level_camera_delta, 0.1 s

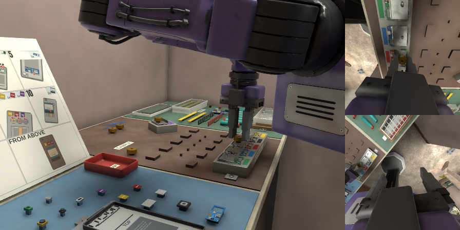R 437 -56 926, 0 100 0, 86 0 51, 94. L 172 201 737, 0 100 0, -82 0 57, 23. Base. Camera 252, 1 21 98, 100 -3 0

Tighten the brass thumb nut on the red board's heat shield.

L500500500500501500489 B500500500
